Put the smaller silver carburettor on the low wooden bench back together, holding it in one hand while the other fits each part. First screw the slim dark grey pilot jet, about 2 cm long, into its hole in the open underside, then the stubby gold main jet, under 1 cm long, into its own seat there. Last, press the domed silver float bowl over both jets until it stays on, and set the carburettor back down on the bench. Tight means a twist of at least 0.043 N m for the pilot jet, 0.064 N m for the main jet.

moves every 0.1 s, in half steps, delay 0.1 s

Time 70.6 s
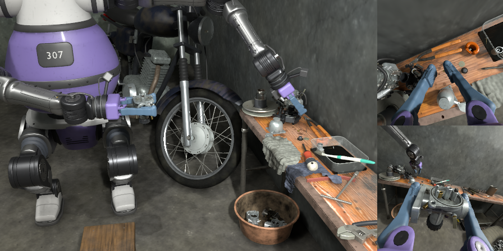C526 R474605505600501509509499400084e348593535 L595640564561579503504501400016e527550618

L499546498
L497532499
L499520498
hold
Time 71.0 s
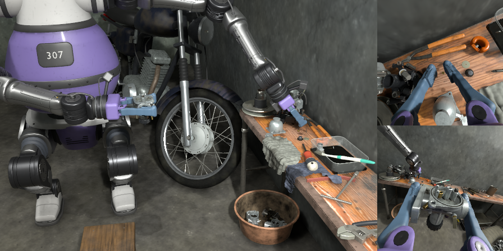C526 R474605505600501509509499400084e348593535 L596650564561579503505500400016e526555613

L500502500
hold
hold
L500502500500500500484
hold
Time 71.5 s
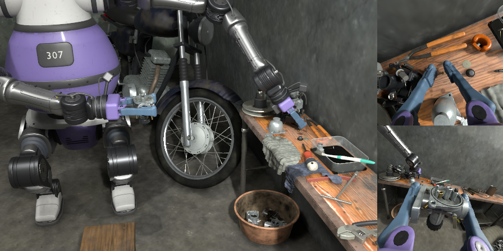C526 R474605505600501509509499400084e348593535 L596651564561579503504500400016e526556612

L498504501
L499506503
L501508502
L502508503
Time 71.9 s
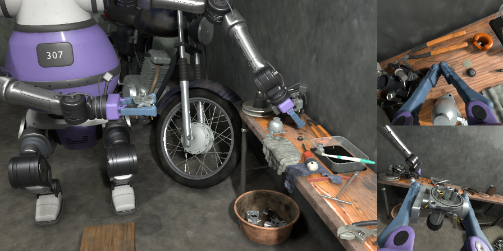C526 R474605505600501509509499400084e348593535 L596652564561579503504500400000e526556612

L501506502
L500506500
L500508500
L498508501
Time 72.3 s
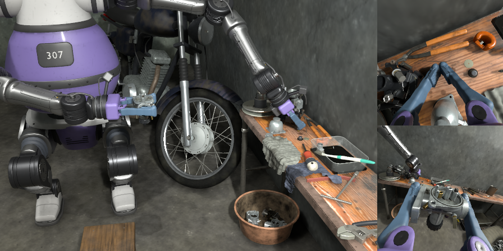C526 R474605505600501509509499400084e348593535 L596654565561579503504500400000e526557611

L498506501
L500506500
L501506497
hold
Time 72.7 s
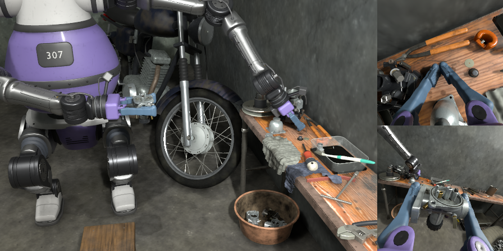C526 R474605505600500509509499400084e348593535 L596655565562579503504500400000e525558611

L500504496
L500504493503500501500
L499504491508500502500
L499506494516500500500
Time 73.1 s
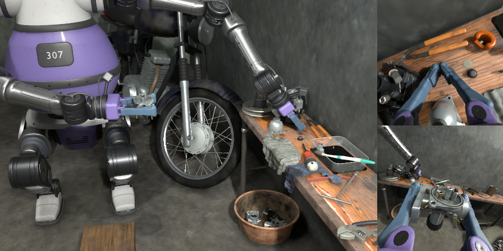C526 R474605505600501509509499400084e348593535 L596655564561579504505502400000e525558610

L499504494523500500500
L499504494529500502500
L499504494532500502500
L499504494532500502500
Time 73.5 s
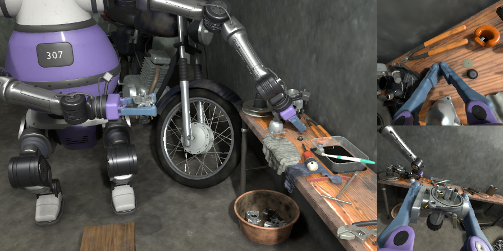C526 R474605505600501509509499400084e348593535 L596655563561577517505517402000e524562603

L499504494532500502500
L499502494529500502500
L497498495519500501500
L498494497510500501500
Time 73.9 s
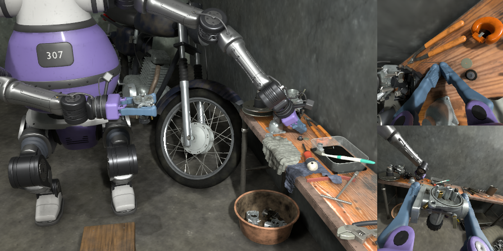C526 R474605505600501509509499400084e348593535 L596655562560572535504541409000e519569591

hold
L499496498500500500512
L500496500493500500500
L501496502483500498500
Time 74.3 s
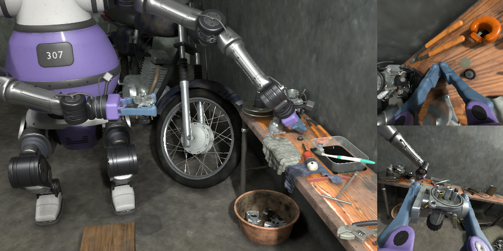C526 R474605505600501509509499400084e348593535 L596654561560571537504543410006e518569589

L501498502476500498500e523466542
L499500503469500499500
L499500503467500499500
L499500503467500499500
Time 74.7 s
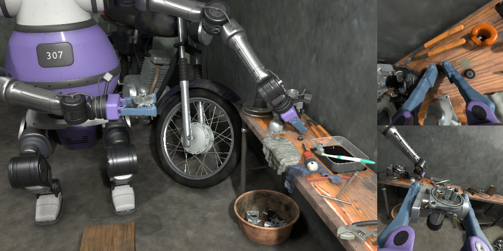C526 R474605505600501509509499400084e348593535 L596654562561576522505524403012e522563598

L499504503468500500500
L499506503472500500500
L501506502484500500500
L501508502493500500500
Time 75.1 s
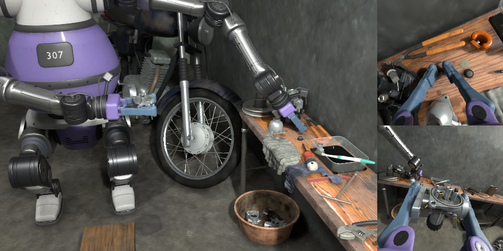C526 R474605505600501509509499400084e348593535 L595655562561579505505502400012e525559608

L500508500
L500506500
hold
hold
L500504500500500500494
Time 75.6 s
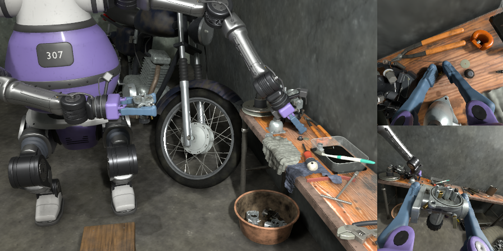C526 R474605505600501509509499400084e348593535 L596656562562579503505500400012e525559608

hold
hold
hold
hold
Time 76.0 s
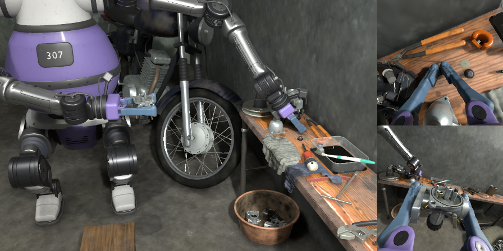C526 R474605505600501509509499400084e348593535 L596656562562579503505500400004e525559608

hold
L500494500
L500484500
L501470502
L500464500
L501468502
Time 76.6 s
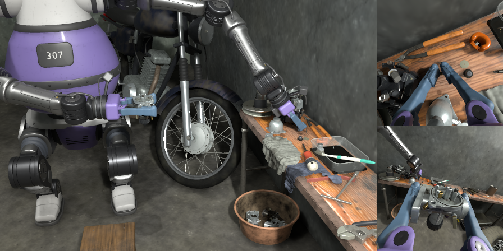C526 R474605505600501509509499400084e348593535 L596652562562579503505500400004e526557610

L500478500
hold
L500498500
hold
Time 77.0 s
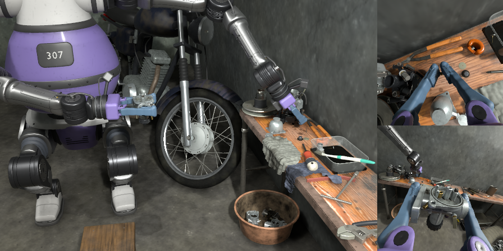C526 R474605505600501509509499400084e348593535 L596647562562579503505500400004e526554613

hold
L500490500
L499478498
L489460493499500503500
L474446487
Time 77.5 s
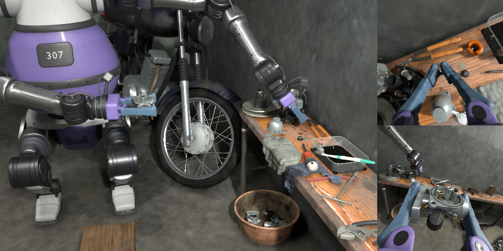C526 R474605505600501509509499400084e348593535 L596645562562579503505500400004e526553614

L451440475499500503500
L429442465498498504500
L409444456498498504500
L399446450499498505500
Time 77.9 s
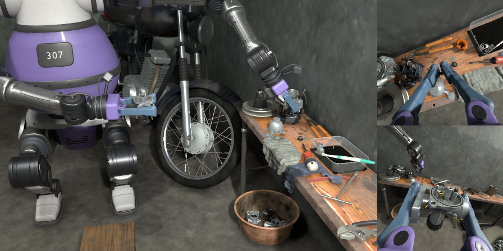C526 R474605505600501509509499400084e348593535 L587634558560580503505499400004e527548620

L396450449497498506500
L396450449497496506500
L395450448497496506500
L394450446499498505500
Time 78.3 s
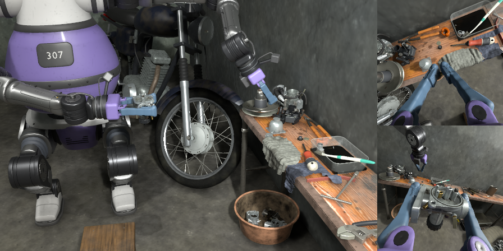C526 R474605505600501509509499400084e348593535 L562620546556583501507497400004e527546620

L395450448499498505500e500502453
L394450449497496506500
L395448448497496506500
L395450448499498505500
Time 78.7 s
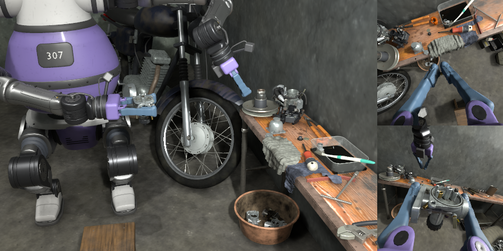C526 R474605505600501509509499400084e348593535 L539609534553585500509495401004e527547611

L395450448499498505500
L395450448497498506500
L396448449497498506500e476492415
L396448449499496505500e468488410
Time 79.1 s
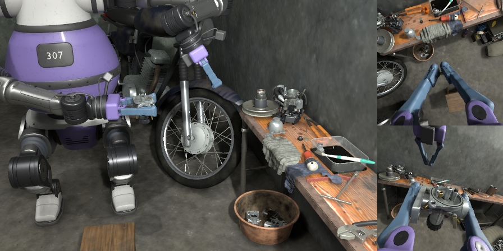C526 R474605505600501509509499400084e348593535 L516597522549587499511493401004e524548594

L396450449499496505500e464470410
Re499502498 L396454449497498506500e460444417
L405464456497498506500e459438429
L414480464e454438437
